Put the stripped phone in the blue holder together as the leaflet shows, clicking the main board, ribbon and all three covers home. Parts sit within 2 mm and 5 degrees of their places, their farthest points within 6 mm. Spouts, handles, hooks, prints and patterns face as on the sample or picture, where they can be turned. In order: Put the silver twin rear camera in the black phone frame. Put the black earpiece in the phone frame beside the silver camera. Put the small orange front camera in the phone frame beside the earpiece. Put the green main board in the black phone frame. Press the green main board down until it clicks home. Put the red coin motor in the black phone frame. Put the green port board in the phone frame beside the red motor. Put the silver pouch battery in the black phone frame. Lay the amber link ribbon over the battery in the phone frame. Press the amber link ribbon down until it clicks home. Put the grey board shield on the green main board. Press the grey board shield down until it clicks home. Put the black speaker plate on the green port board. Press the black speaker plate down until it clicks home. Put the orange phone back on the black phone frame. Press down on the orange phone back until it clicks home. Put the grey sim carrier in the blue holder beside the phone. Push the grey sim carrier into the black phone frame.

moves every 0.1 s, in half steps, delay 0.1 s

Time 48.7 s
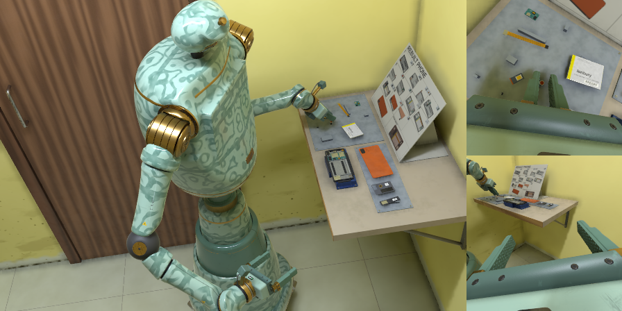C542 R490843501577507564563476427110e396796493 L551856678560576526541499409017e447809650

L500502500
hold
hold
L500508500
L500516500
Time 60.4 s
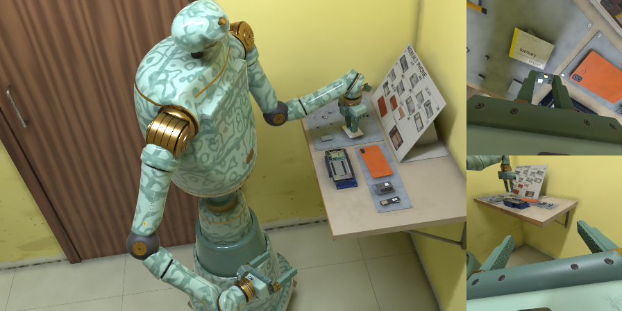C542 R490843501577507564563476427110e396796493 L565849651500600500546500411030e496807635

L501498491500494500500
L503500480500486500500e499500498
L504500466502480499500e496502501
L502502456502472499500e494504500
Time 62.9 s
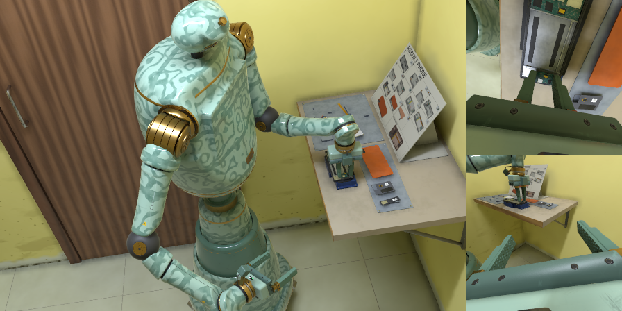C542 R490843501577507564563476427110e396796493 L551854596500600499600500508030e487809630

L501506502
hold
hold
hold
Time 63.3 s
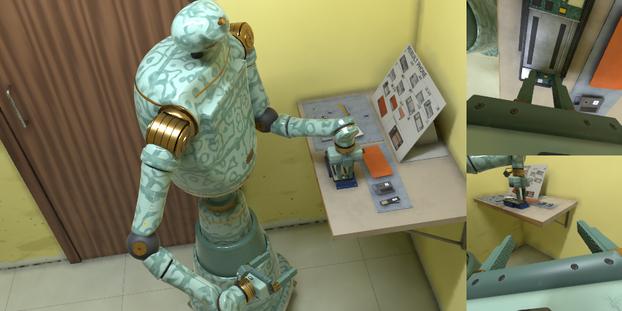C542 R490843501577507564563476427110e396796493 L551856597500600499600500507030e486809630

L498496501
L497494499
L498498501
L500502500
L500504500
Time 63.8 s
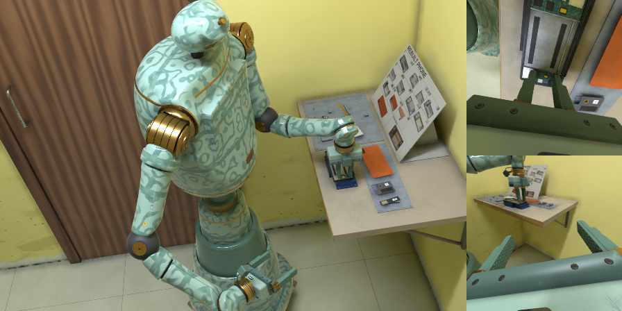C542 R490843501577507564563476427110e396796493 L550855596500600499600500507030e486809630

hold
hold
hold
L500500500502500499505
hold
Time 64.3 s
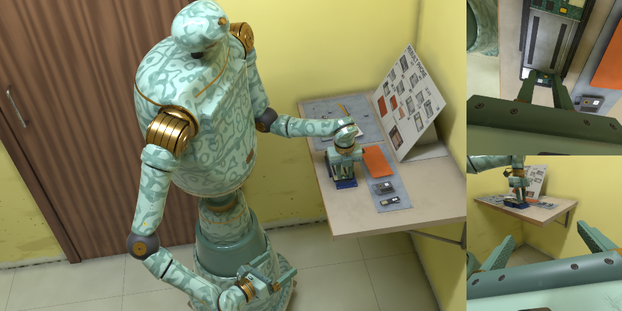C542 R490843501577507564563476427110e396796493 L550856596500600499600500507030e486809630

L500498500500500500500
hold
hold
hold
L498492501
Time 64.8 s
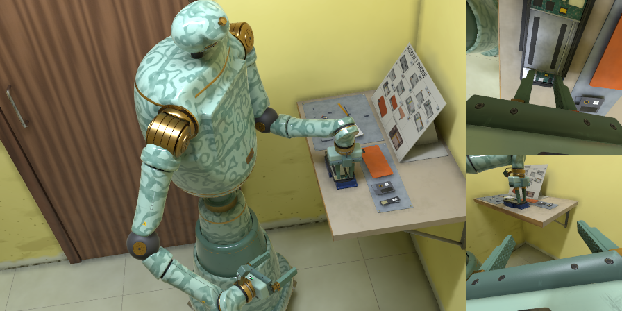C542 R490843501577507564563476427110e396796493 L550856596501600500600499507035e486809630

L500484504500502500500
L509474527506514500500
L518470555513532499540
L527474593523554497540e547494595
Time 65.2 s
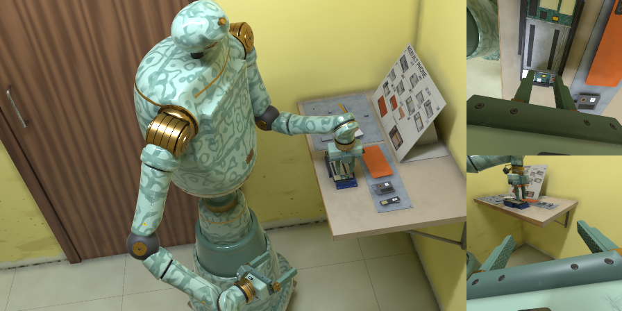C542 R490843501577507564563476427110e396796493 L551853599501600501600499503035e488809632

L537482623530572494540e543490618
L542490642532580489511e516488621
L541498645531584485500e483488613
L540504641529584480500e455488607
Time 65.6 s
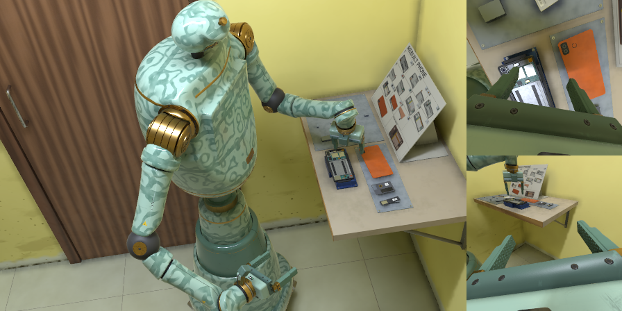C542 R490843502577507564563476427110e396796493 L559849626514597521586498450085e494808655

L539510635525580477500e435486602
L536516621518570475500e427484587
L530522602513560478500e431482571
L520526572508542482500e450486546
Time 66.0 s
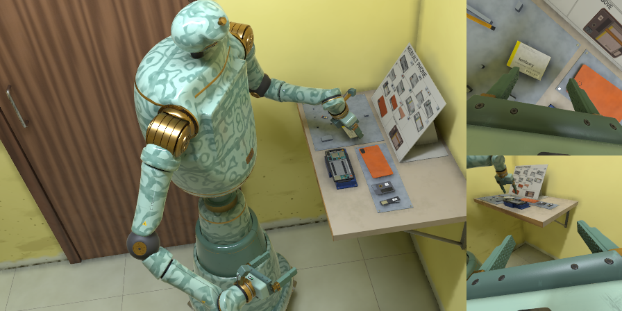C542 R490843502577507564563476427110e396796493 L567852653541589521546499411085e483805676

L512526545504526488500
L505520524501512493500
L502514510
hold
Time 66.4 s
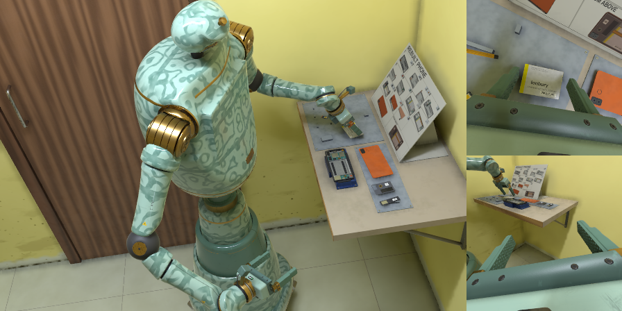C542 R490843502577507564563476427110e396796493 L569856662551585515530499405085e475802683

L500502500500500500500
hold
hold
L500502500503500486500
L499506498507500475500
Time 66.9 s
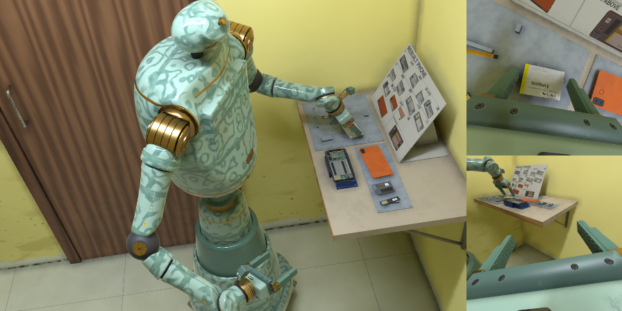C542 R490843502577507564563476427110e396796493 L570857662552584515530499405085e475803682

L497510497506500478500
L497510499504500488500
hold
hold
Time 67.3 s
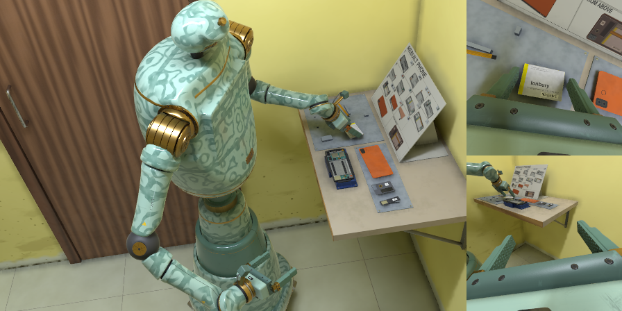C542 R490843501577507564563476427110e396796493 L569859662562576518530499405085e468805678

hold
L498500501500500500497
L500500500500500500496
L500502500
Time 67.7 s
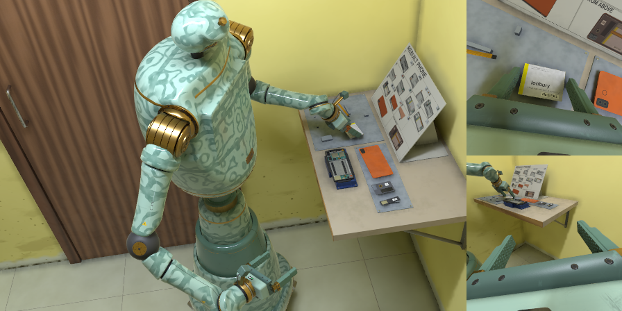C542 R490843501577507564563476427110e396796493 L569859662562576519530499405083e468805678

L500500500500500500497
hold
L500498500500500500497
L500500500
hold
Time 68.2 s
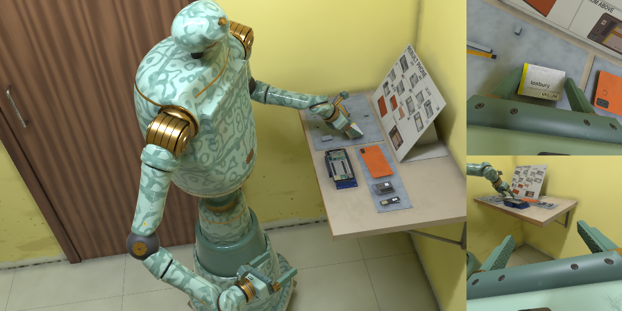C542 R490843502577507564563476427110e396796493 L569859662562576519530499405077e468805678

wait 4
L500490500
L499480496
L494468485
L487462467500504500500
L476464434500508500500
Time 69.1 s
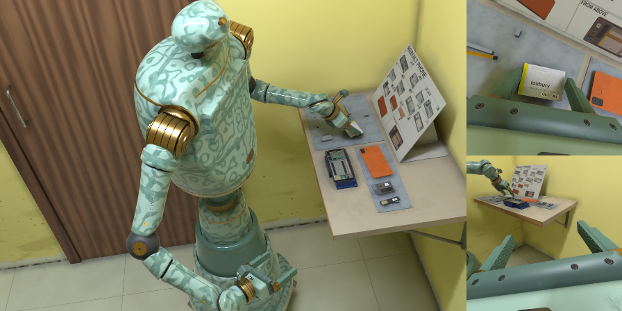C542 R490843502577507564563476427110e396796493 L569855661562576518530499405077e468805679

L464470407500512500500
L458478392500514500500
L456486386500514500500e487516458
L456494386500514500500e486516450
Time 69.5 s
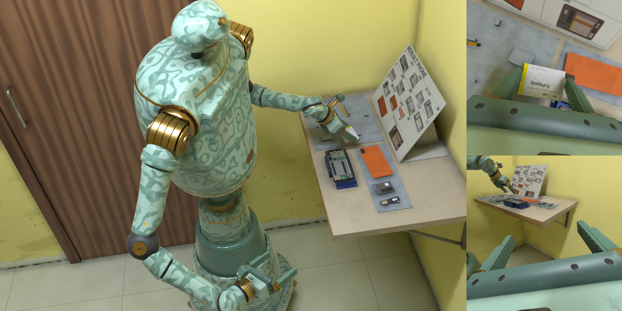C542 R490843501577507564563476427110e396796493 L562849643563576514522499402077e465807674

L457500388500514500500e485516446
L461504397500512500500e485514446
L466508410499510498500e487510451
L476512434499508498500
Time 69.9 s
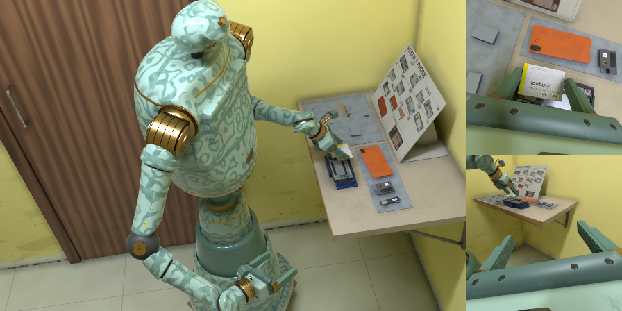C542 R490843501577507564563476427110e396796493 L553848620565576508513500401077e462810663

L483512457498506501500
L489512478
L496508491
hold
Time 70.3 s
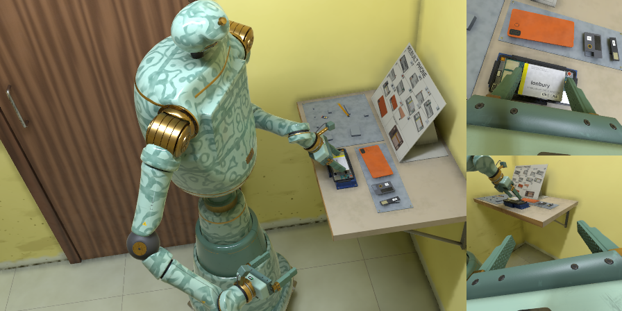C542 R490843501577507564563476427110e396796493 L549851609565576505509499400077e461811657

hold
hold
L498508501
L498516501
L498514501
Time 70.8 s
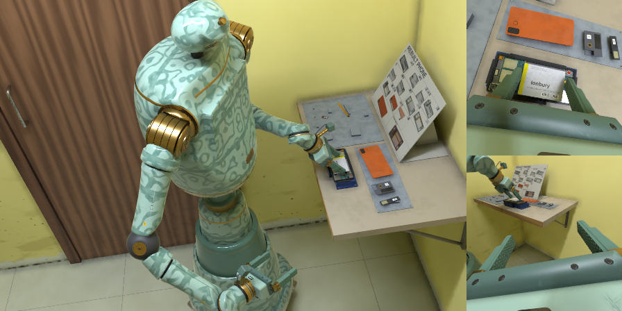C542 R490843501577507564563476427110e396796493 L549852609565576505509499400077e461811657

L500506500
hold
L500500500
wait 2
L500500500500500500504
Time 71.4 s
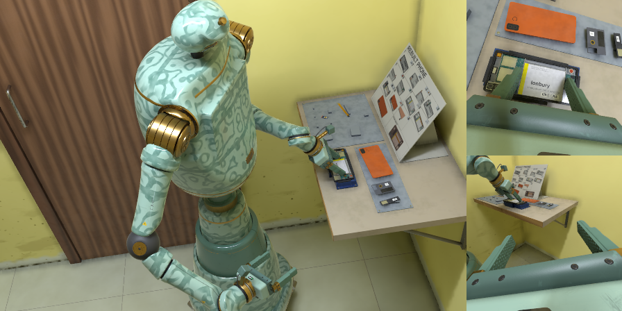C542 R490843501577507564563476427110e396796493 L549854609565576505509499400077e460811657

hold
hold
hold
hold
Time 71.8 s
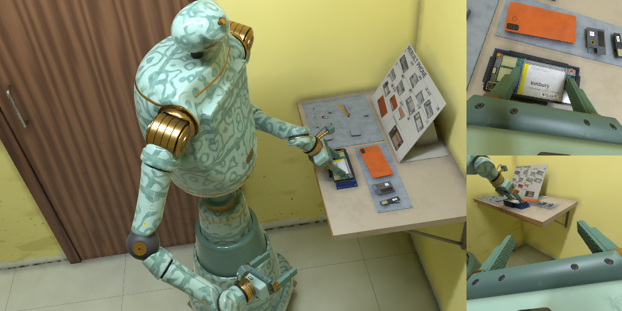C542 R490843501577507564563476427110e396796493 L549854609565576505509499400081e460811656

hold
L498490501
L501484504501500502500
L511480522500500511500
L524480544499502524460
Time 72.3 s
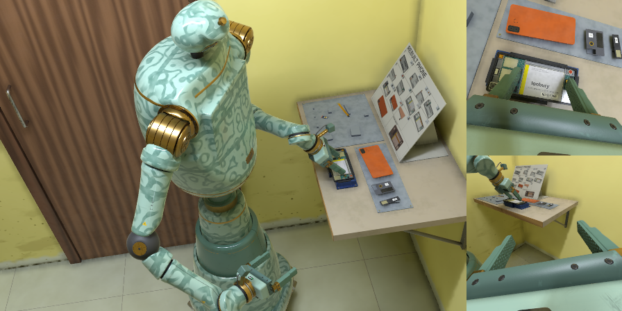C542 R490843501577507564563476427110e396796493 L549852610564577505509499400081e461811657

L536484574499504539460
L545488596499508550460
L547490611498514555500e595478554
L543492617500520554500e582478532
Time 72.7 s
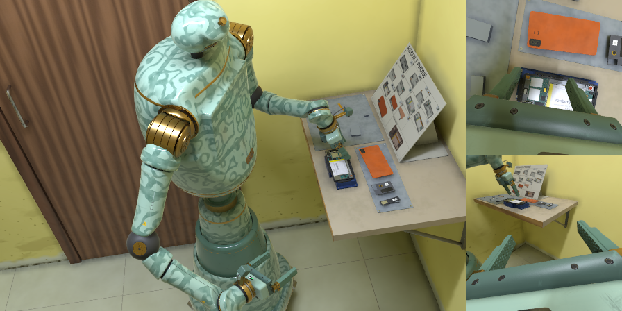C542 R490843502577507564563476427110e396796493 L557849626539592502504500400081e475809666

L535494619503528551460e576476523
L530496622505536545471e575472526
L523500627508544540500e568466531
L516504630510550537500e560464530
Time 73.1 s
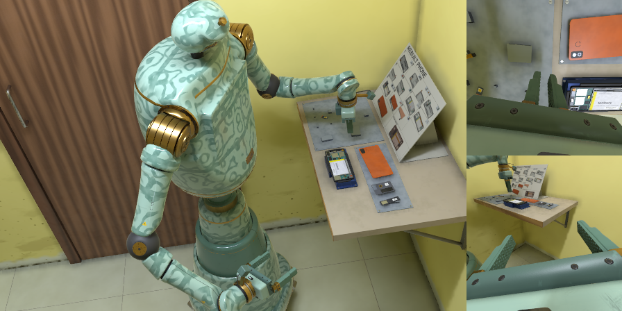C542 R490843501577507564563476427110e396796493 L564849652504600499481500402015e491804672

L508506633512558530500e545466527
L502508633514568524500e529474525
L494512634516576517500e507488519
L488518632513580512500e487500512
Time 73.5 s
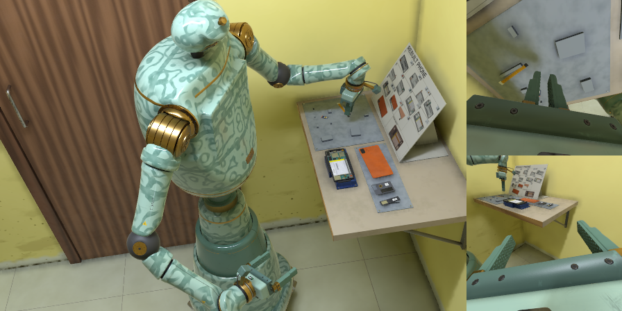C542 R490843502577507564563476427110e396795493 L566850680485598510441500420015e501797678

L483524619509576507500e473512502
L482528600508568503500e469518493
L485532569506550500500e474520484
L489528543504532499500e484516481
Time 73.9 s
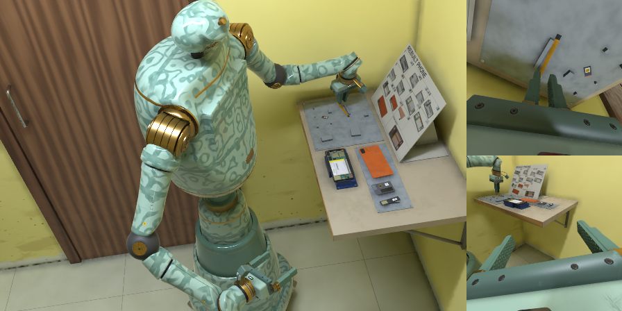C542 R490843502577507564563476427110e396796493 L563855701489597521411499455015e497799679

L494522522504518499500e493512481
L499512507e498508484
L501504502502502499500e501504491
hold
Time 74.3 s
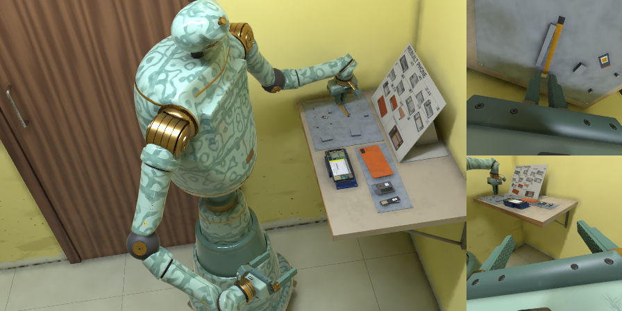C542 R490843502577507564563476427110e396796493 L562859707493597524405501469015e495801676

hold
hold
L497510499
L497520499e505506481
L500518500e508508477
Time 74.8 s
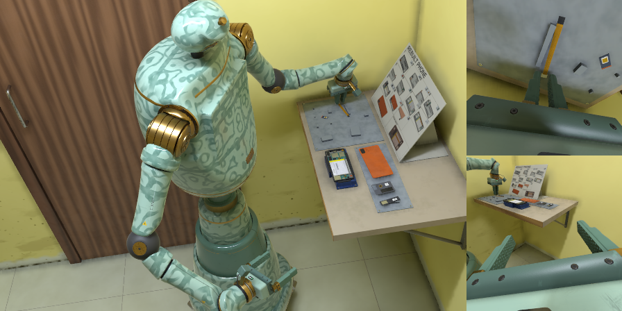C542 R490843502577507564563476427110e396796493 L561860707493597524405500469015e495801675

L502508499e508506482
L500504500
hold
hold
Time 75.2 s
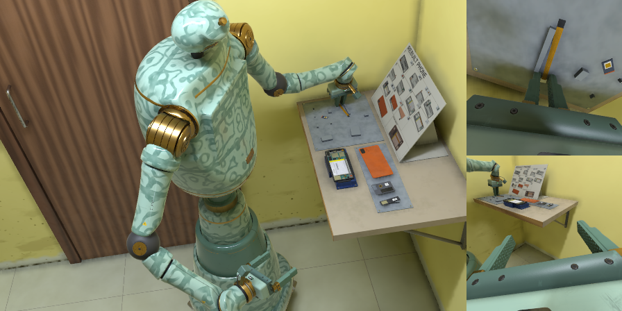C542 R490843501577507564563476427110e396796493 L561863707493597524405500469015e497802671

hold
L498502501500500500497
L498502501500500500496
hold
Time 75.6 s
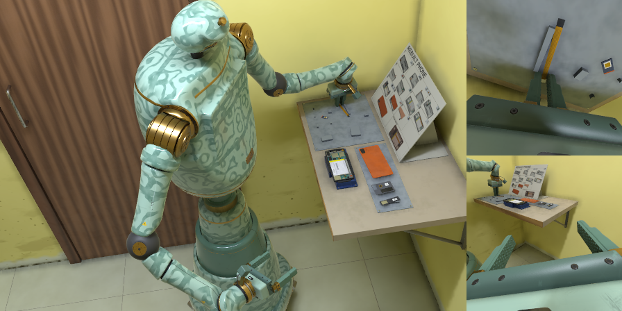C542 R490843501577507564563476427110e396796493 L561863707493597524405500469011e497803671

L501502502500500500497
hold
L500502500
hold
hold
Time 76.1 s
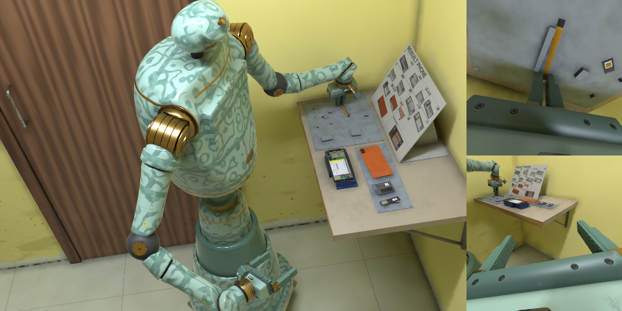C542 R490843501577507564563476427110e396796493 L561863707493597524405500469008e497802672

L500490500500500500496
L500474496500500500497
L503460481496502500500
L508454460490504497500e497502497
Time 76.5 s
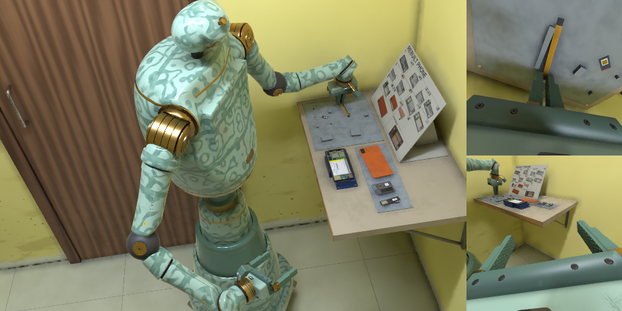C542 R490843502577507564563476427110e396796493 L561860706493597524405500469007e496802672

L514456423483506494500e499508477
L519460387476508494500e498512468
L513470367477508496500
L507478361481510497500
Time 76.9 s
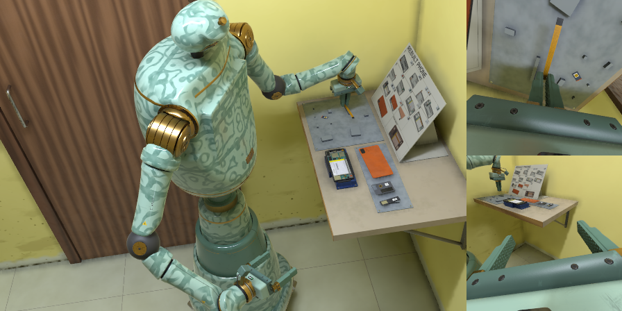C542 R490843502577507564563476427110e396796493 L565850688497599511403500474007e495804669

L498486361486510497500
L490492362491510499500
L480496364498510501500
L472498367505510502500
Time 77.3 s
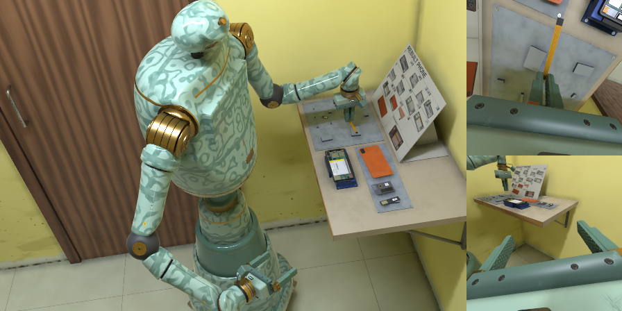C542 R490843502577507564563476427110e396796493 L564848662500600504402500480007e493807660

L464500372512510502500
L460504378516510502500
L457508392520508503500
L459510409520506503500
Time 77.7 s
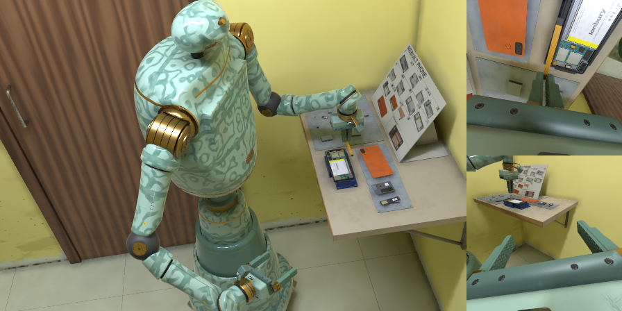C542 R490843502577507564563476427110e396796493 L556848632499599514401500488007e491809652

L467512434516506502500
L476512456512504502500
L487510477
L494508490
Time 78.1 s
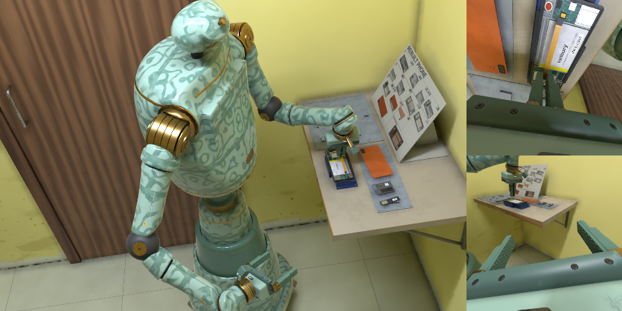C542 R490843501577507564563476427110e396796493 L550850619498597525400501492007e491810645

L499504496500500500500
hold
hold
hold
hold
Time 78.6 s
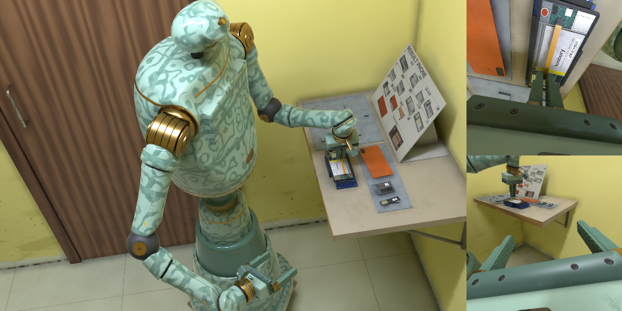C542 R490843501577507564563476427110e396796493 L549851618498597525400501492007e490810644

L499508503500502500500
L499516503
L498516501
L500512500
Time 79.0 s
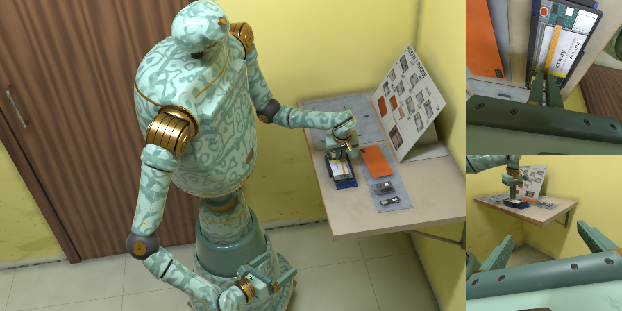C542 R490843501577507564563476427110e396796493 L549853618499597525400501492007e489810643

L500510500
hold
L498502501
hold
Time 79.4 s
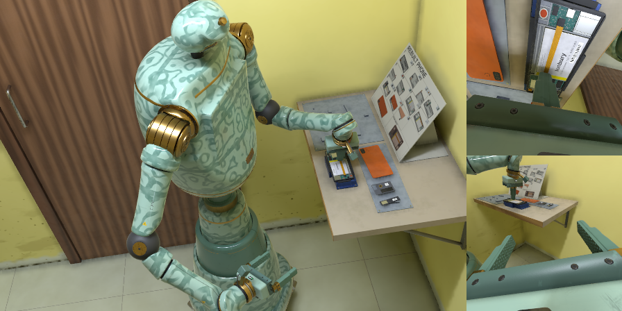C542 R490843501577507564563476427110e396796493 L549855618499597525400501492000e488810642

hold
L500494500
L501490497
L501490482
L502494467
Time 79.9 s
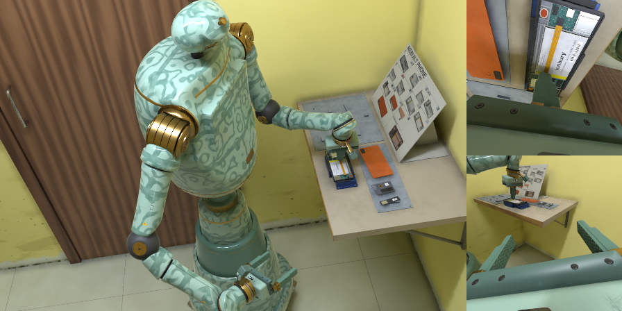C542 R490843501577507564563476427110e396796493 L549854618499597525400501492000e489810642

L504498466
L503500475
L499506487
L500508496
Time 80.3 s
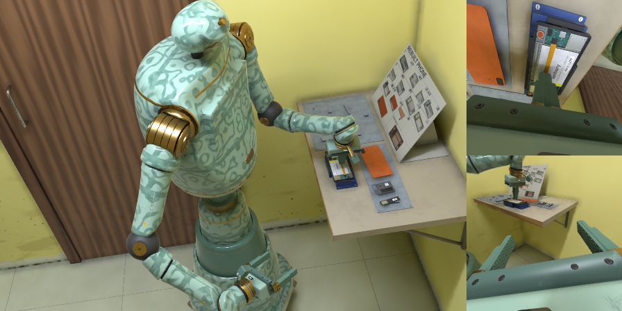C542 R490843501577507564563476427110e396796493 L550854612498597526400500492000e491809638

L500510500
L500510500
L498514501
L498520501
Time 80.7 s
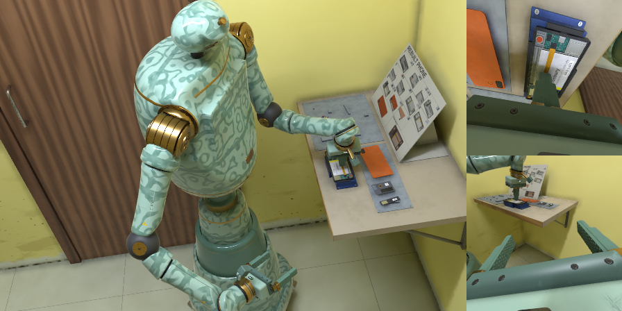C542 R490843501577507564563476427110e396796493 L550855611499597525400501492000e490809636

hold
hold
hold
L498504501
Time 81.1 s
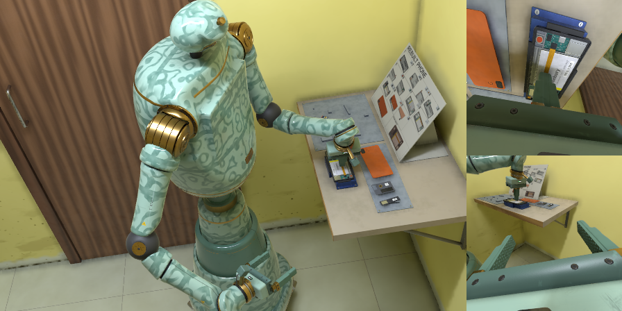C542 R490843502577507564563476427110e396796493 L550855611499597526400501492000e490809636

L500490500498496501500
L507478495494480500500
L511472491491466499500
L508482493493474499500e504494479
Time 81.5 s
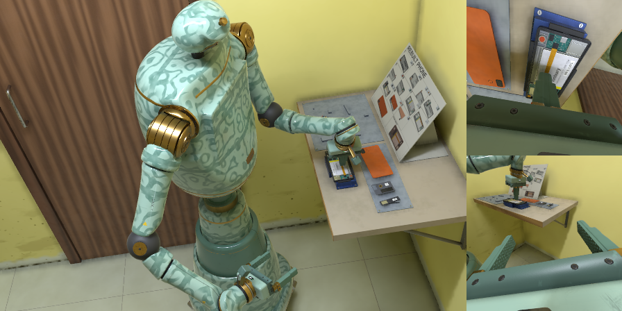C542 R490843501577507564563476427110e396796493 L551853611497597524401501487000e491809636

Le488498470
L501498497499492498540e485498463
L513494488492462497540e495494457
L530488477484430492540e508488451
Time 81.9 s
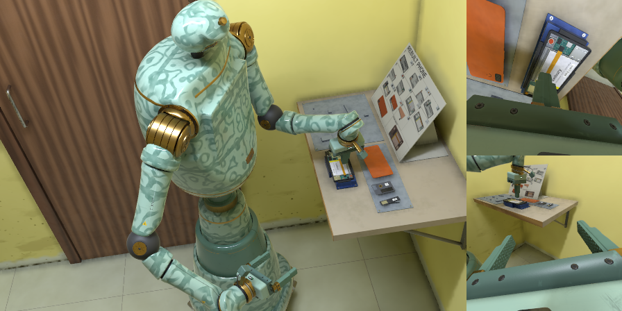C542 R490843501577507564563476427110e396796493 L552851610495598520404501473011e490808631

L539490469479412485516e512488465
L542492466479406480500e507492484
L545494462479406474500e501498497
L550496458482408466500e494502500
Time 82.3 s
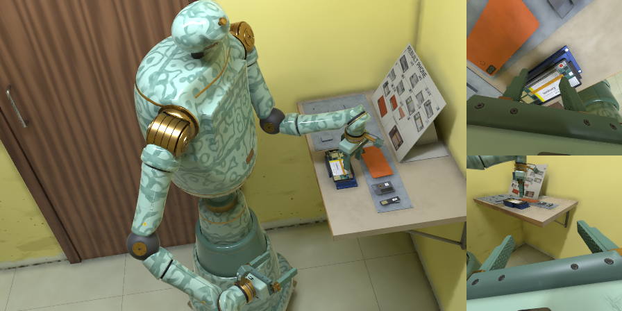C542 R490843501577507564563476427110e396796493 L559849604497600503435501424056e492806623

L560502452485410458500e490502497
L568508444491416452500e498500494
L573516440496432448500e507494491
L571524441501450448500e516490487
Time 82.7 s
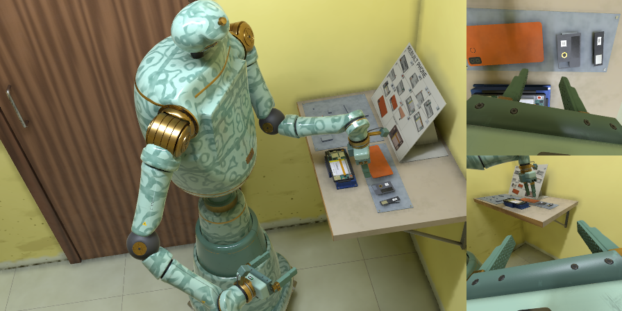C542 R490843502577507564563476427110e396796493 L572849594525597500495501400056e492806623

L555528454501472459500e516490487
L533528469502490473500
L514522486501500487500
L505514496500502494500
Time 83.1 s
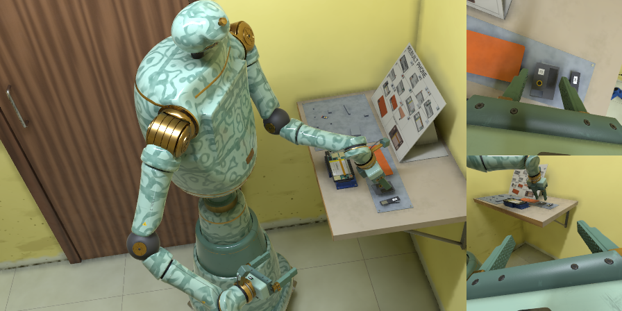C542 R490843501577507564563476427110e396796493 L584855584550586510520499402056e496804619

hold
L498502501
hold
hold
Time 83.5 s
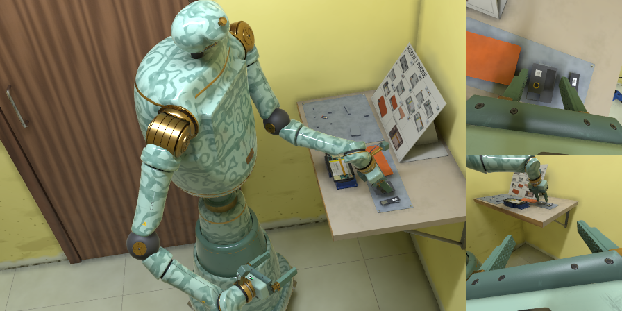C542 R490843501577507564563476427110e396796493 L584857584552585509520499402056e495804619

L500508500
L501516502502500499497
L501512502
L500506500500500500497
